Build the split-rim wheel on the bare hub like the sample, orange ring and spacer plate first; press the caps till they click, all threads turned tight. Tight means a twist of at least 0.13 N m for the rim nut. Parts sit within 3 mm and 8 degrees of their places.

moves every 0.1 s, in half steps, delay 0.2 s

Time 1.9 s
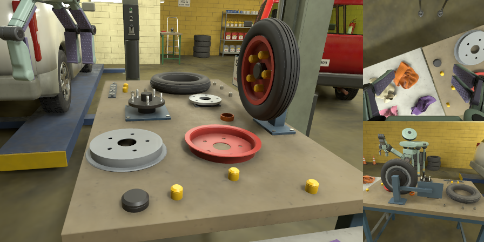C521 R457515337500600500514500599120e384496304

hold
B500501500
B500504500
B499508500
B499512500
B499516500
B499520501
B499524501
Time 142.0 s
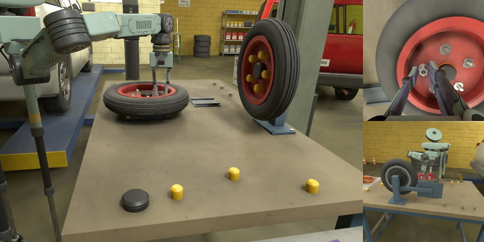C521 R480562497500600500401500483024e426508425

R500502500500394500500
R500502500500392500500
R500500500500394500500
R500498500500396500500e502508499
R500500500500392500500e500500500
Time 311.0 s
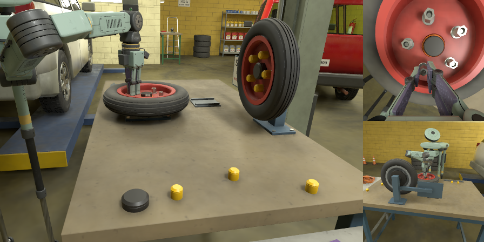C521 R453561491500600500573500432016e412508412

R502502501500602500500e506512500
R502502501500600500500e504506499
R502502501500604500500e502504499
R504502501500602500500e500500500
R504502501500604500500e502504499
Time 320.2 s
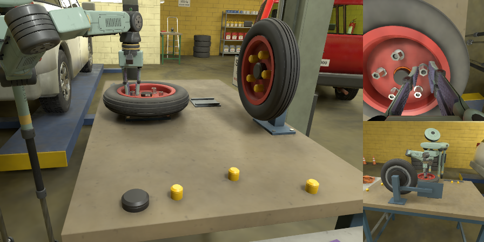C521 R453561492500600500401500490025e411506412

R500500500500476500500
R500500500500434500500
R500500500500404500500e521548494
R501500502500396500500
R501500502500394500500
R500500500500392500500e512528499
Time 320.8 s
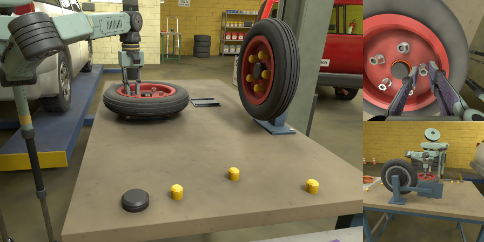C521 R453561491500600500414500449024e413511411

R500500500500394500500e504510499
R500500500500392500500e499500498
R500500500500392500500e500498500
R500500500499392498500e504510499
R500502500499392498500e500500500
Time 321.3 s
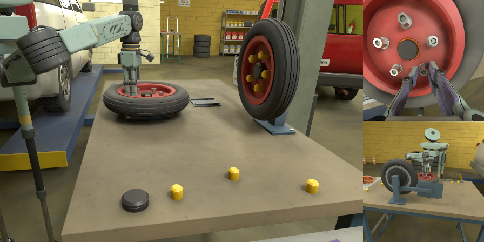C521 R454561492500600500496500400024e416517411

R500502500500396500500e500500500
R500500500500394500500e496492501
R500498500500392500500e500500500
R500498500500394500500e498494501
R500500500500394500500
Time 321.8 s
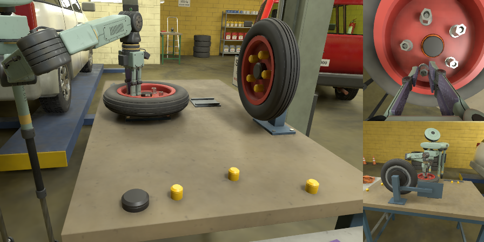C521 R454561492500600501583500444024e416518411

R500500500500394500500e500500500
R500500500500392500500e500500500
R500500500499392498500e498496499
R500500500500392500500e500500500
R500500500500394500500e498494501
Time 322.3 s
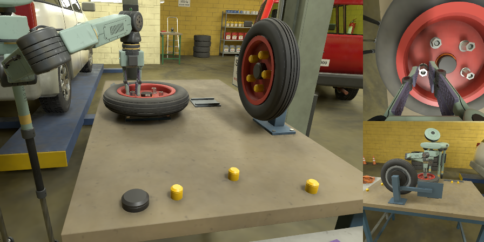C521 R454561492500600500592500539024e416518411

R500500500500396500500e500500500
R500500500500394500500e502506499
R500500500500390500500e502504499
R500500500499394498500e500498500
R500500500499394498500e498496501
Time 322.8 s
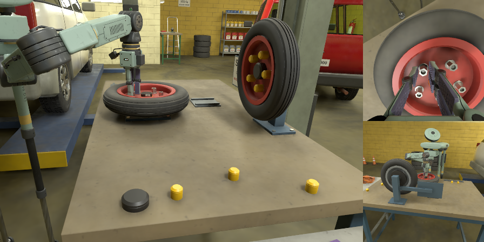C521 R454561492500600500515500599024e416518411

R500502500500418500500
R500500500500460500500
R500500500500490500500
hold
R500500500
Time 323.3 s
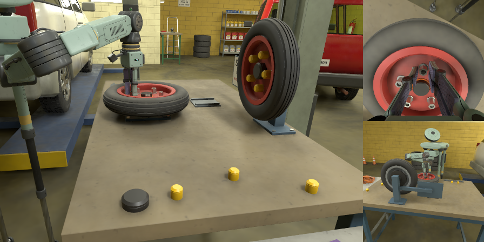C521 R454561492500600500442500581024e417519411

R500500500500500500488
hold
hold
hold
R500500500500500500493
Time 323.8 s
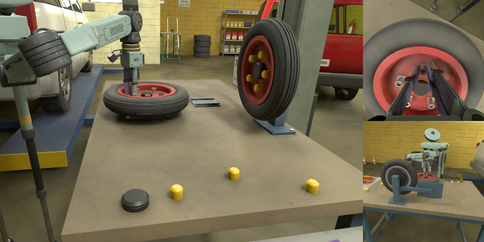C521 R454561491500600500441500581017e417519411

hold
R500500500500524500500
R500500500500568500500e487470499
R500500500500596500500
R498500501500604500500
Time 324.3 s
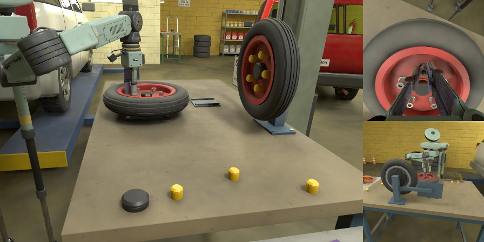C521 R454561491500600500454500589016e416518411

R498500501501608502500
R499500502501608502500e490478501
R499500502500608500500e500498500
R499500502500608500500e504506501
R499500502502608501500e500502500
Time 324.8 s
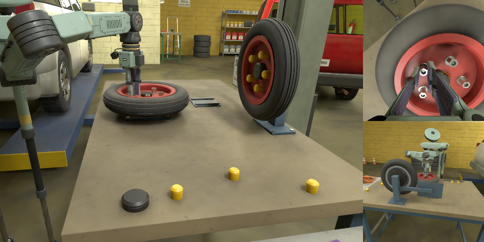C521 R454561491500600500548500588016e412509411

R501500502502606499500e500500500
R501500502500606500500e500500500
R501500502501608502500e500500500
R501500502500604500500e504508499
R501500502500604500500e502502499
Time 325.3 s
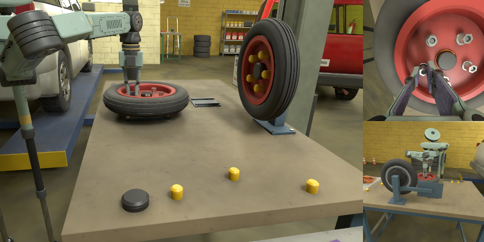C521 R454561491500600500600500505016e412509411

R501500502502606499500e502504499
R501500502502608499500e498496501
R501500502500606500500e502502501
R501500502500608500500e498496501
R501500502502606499500e500502500
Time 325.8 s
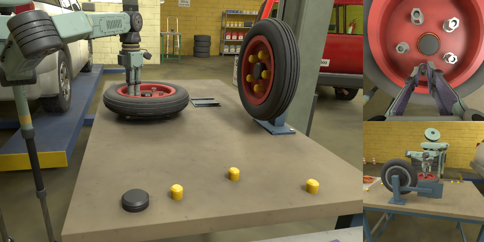C521 R453561491500600500558500419016e412509411

R501500502502604499500e500500500
R501500502502606499500e504508499
R501500502500608500500e500500500
R501500502502606501500e500504500
R501500502502606499500e496496499
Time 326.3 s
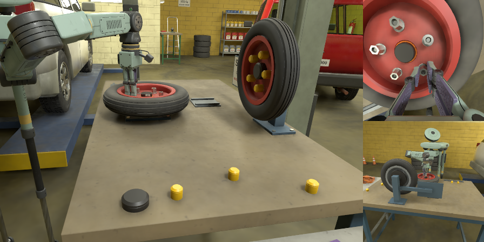C521 R453561492500600500462500407016e412509411

R501500502500608500500e502502499
R500500500500608500500
R500500500500582500500e490480503
R500500500500540500500
R500500500500510500500
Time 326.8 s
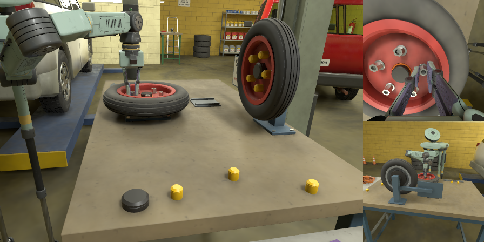C521 R453561492500600500401500486016e411506412

hold
hold
R500500500500500500510
R500500500500500500508
hold
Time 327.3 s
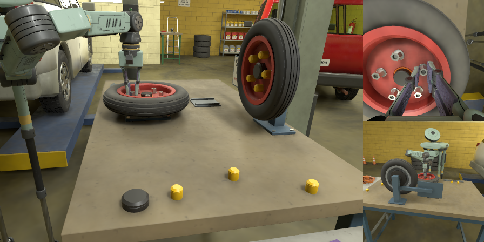C521 R453561492500600500400500490016e411506412

hold
hold
hold
R500500500500476500500
R500500500500432500500
R500500500500404500500
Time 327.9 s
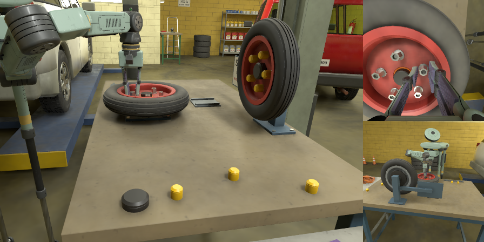C521 R453561492500600500401500488024e411506412

R501500502500394500500
R501500502500394500500e522548498
R500500500500392500500e514534498
R500502500500394500500e504510499
R500500500500392500500
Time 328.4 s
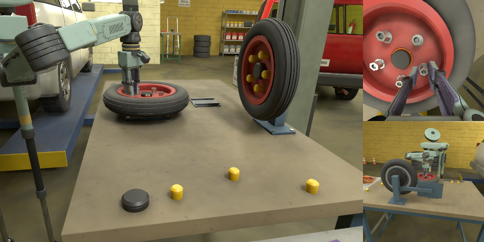C521 R454561492500600500448500414024e415516411

R500500500500394500500e500500500
R500500500500394500500e498496499
R500500500499394498500e496490499
R500500500500392500500e502504499
R500500500500394500500e498496499
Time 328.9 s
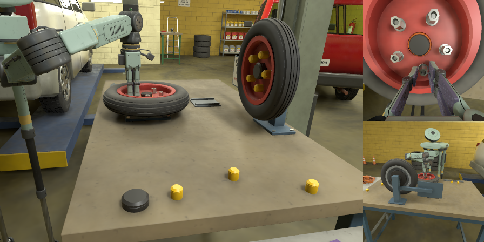C521 R454561492500600500554500416024e416517411

R500500500500394500500
R498500501500392500500e500500500
R500500500500392500500e500500500
R500500500499392498500e496492499
R500500500500392500500e500500500
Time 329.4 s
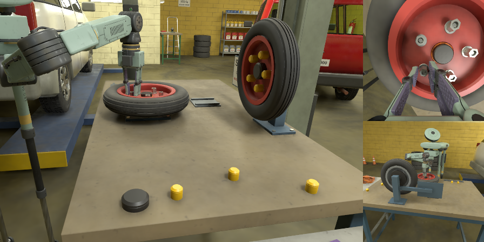C521 R453561492500600500599500490024e416518411

R500500500500394500500e496492499
R500500500500394500500e500500500
R500500500500394500500e502506499
R500500500500392500500e502504499
R500500500500392500500e500498500
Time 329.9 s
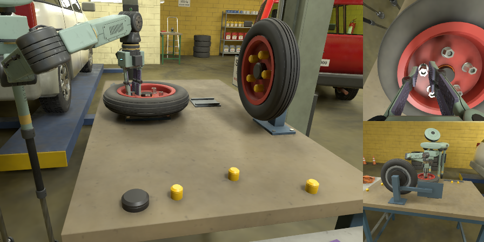C521 R453561492500600500562500579024e416517411

R500500500500394500500e498496501
R500500500500396500500e504510501
R500500500500394500500e500500500
R500500500500416500500
R500500500499460498500
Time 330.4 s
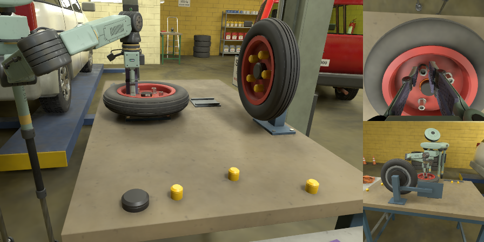C521 R453561492500600501466499594024e416519411

hold
R500500500500500500500
hold
R500500500500500500488
hold
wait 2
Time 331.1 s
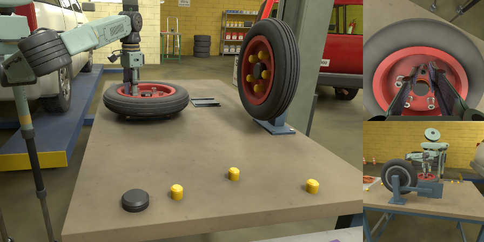C521 R453561492500600500441500581024e417519411

hold
hold
R500500500500500500493
R500500500500500500504
R500500500500524500500e494484500
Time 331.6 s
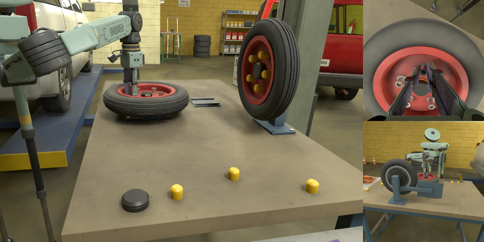C521 R454561492501600500441500581016e417519411

R500500500501568502500
R498500501501598502500
R498500501500604500500
R498500501500604500500e484468502
R499500502500604500500e492484500
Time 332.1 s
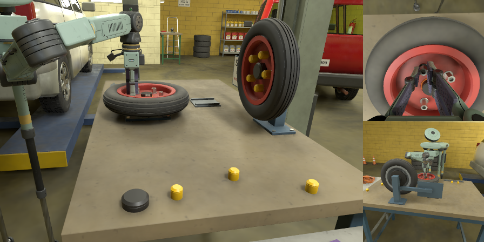C521 R454561491500600500491500600016e414513411

R499500502500608500500e498494501
R499500502500606500500e500500500
R499500502500608500500e500500500
R499500502501604502500e500498500
R499500502502604499500e504508499
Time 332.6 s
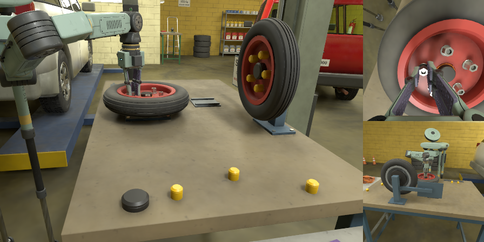C521 R454561491500600500580500561016e412509411

R499500502502608499500e500502500
R501500502501606502500e502504499
R501500502501608502500e498496499
R501500502502608499500e499502498
R501500502502604499500e500502500
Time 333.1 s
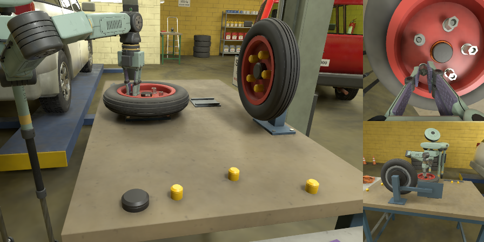C521 R453561491500600500590500456016e412508411

R501500502500606500500e504508499
R501500502500606500500e500500500
R501500502500604500500e502504499
R501500502500606500500e498494501
R501500502502608499500e502504499
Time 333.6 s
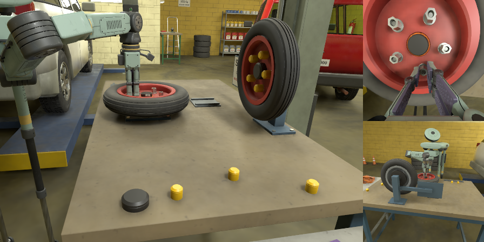C521 R453562491500600500522500402016e412509411

R501500502502608499500e498496501
R501500502500606500500e500500500
R501500502500606500500e504506501
R501500502502606499500e501506498
R500500500502608499500
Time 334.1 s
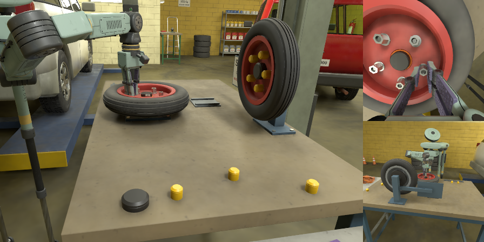C521 R453562492500600500429500429016e412509411

R500500500500584500500
R500500500500540500500
hold
hold
R500500500500500500510
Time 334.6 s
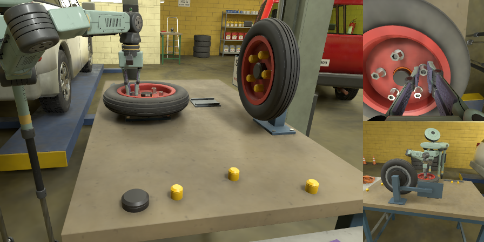C521 R453562492500600500401500490016e410505412

R500500500500500500508
hold
hold
R500500500500492500500e506512498
R500500500500456500500
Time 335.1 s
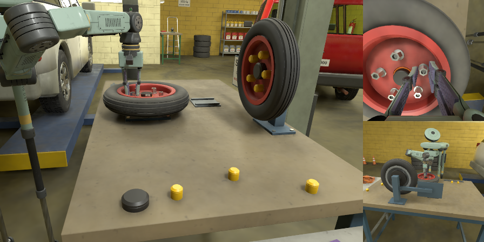C521 R453562492500600500401500490024e410505412

R500500500500416500500
R500500500500396500500
R501500502500392500500
R501500502500392500500e523548500
R500500500500394500500e510524499
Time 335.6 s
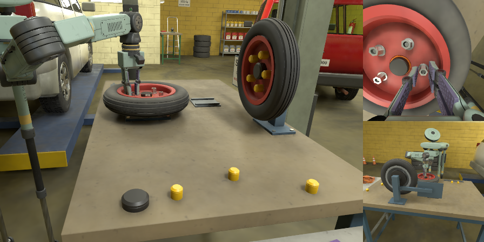C521 R453562492500600500433500426024e415514411

R500500500500394500500e502506499
R500500500499392498500e498496501
R500500500499394498500e500500500
R500500500500394500500e498494501
R500500500500392500500e501498502
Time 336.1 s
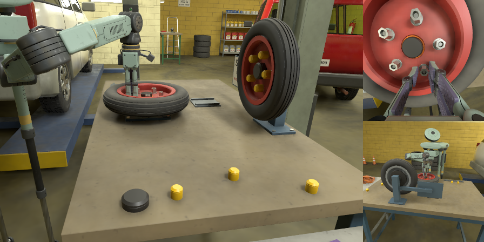C521 R454562492500600500516500401024e416518411

R500500500500394500500e504510499
R500500500500392500500e500500500
R500500500500394500500e500500500
R500500500500392500500e498496499
R500500500500394500500
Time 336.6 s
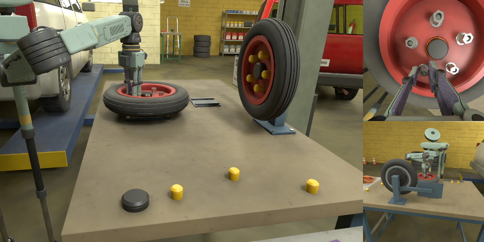C521 R454562492500600500592500462024e416518411

R500500500499392498500e498498499
R500500500500392500500e499500498
R499500498500396500500e496492499
R500500500500394500500e500500500
R500500500500394500500e498494501
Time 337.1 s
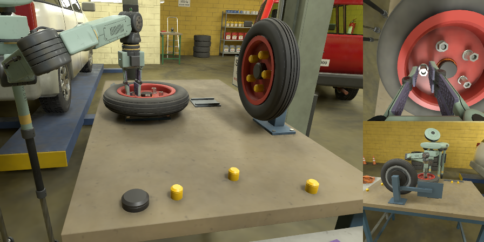C521 R453561492500600500582500557024e416518411

R501500502500392500500e502504499
R500500500499392498500e500502500
R500500500500392500500e500500500
R500500500500396500500e498494501
R500500500500402500500e499500498
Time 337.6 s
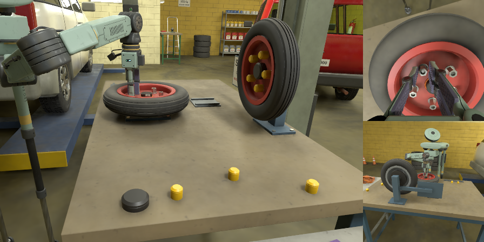C521 R454562492500600500484500599024e416518411

R500500500500438500500
hold
hold
R500500500500500500500
hold
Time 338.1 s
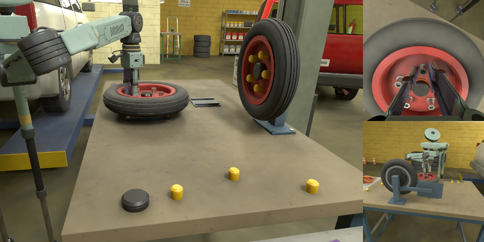C521 R454562492500600500441500581024e416518411

R500500500500500500475
hold
hold
hold
hold
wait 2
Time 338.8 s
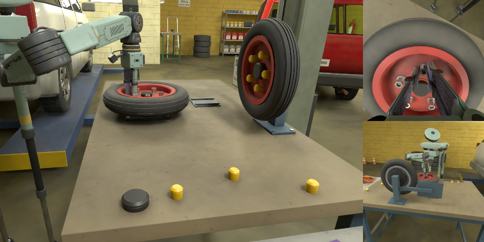C521 R454562492500600500442500581017e416518411

hold
R498500501500508500500
R498500501500546500500
R498500501500586500500e482460501
R498500501500606500500
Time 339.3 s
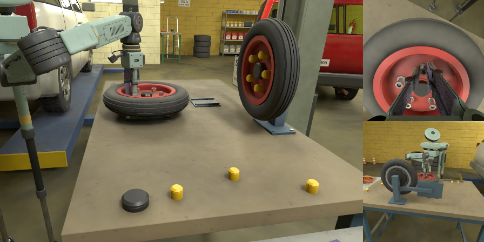C521 R454562492500600500447500585016e416518411

R498500501500610500500
R498500501500612500500e491484498
R499500502500610500500e500496500
R499500502501608502500e502502499
R499500502502610501500e501508498
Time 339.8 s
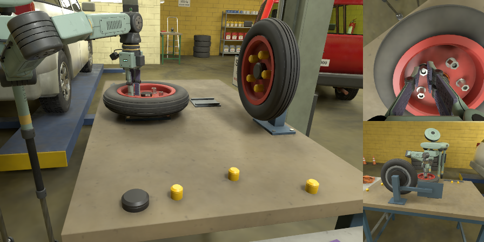C521 R454562491500600500542500591016e412509411

R499500502500610500500e500500500
R499500502500610500500e502502499
R499500502502610499500e500500500
R499500502502610499500e500502500
R501500502502612499500e498498501
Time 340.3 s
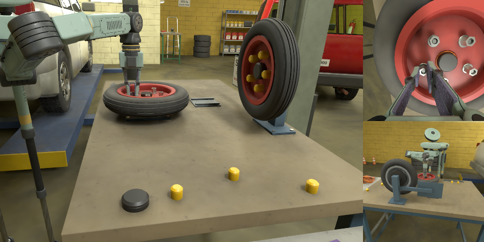C521 R454562491500600500599500511016e412509411

R501500504502612499500e502506499
R501500504502610499500e498498499
R501500502502610499500e502506499
R501500502500610500500e498496501
R501500502500612500500e500500500
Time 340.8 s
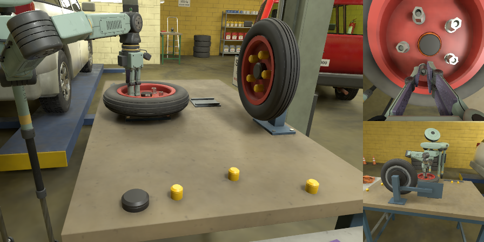C521 R453562491500600500561500421016e412509411

R501500502502610499500e500502500
R502500501502608499500e502504499
R502500501500610500500e500496500
R502500501500608500500e500500500
R501500502500610500500e504508499
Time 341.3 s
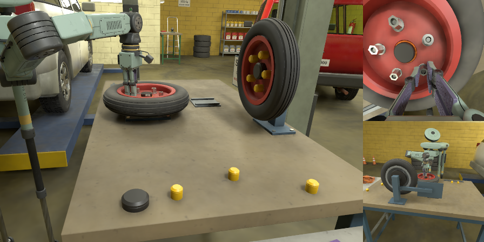C521 R453562492500600500462500407016e412509411

R500500500500604500500e501504498
R500500500502584499500
R500500500500560500500
R500500500501536502500
R498500501501520502500
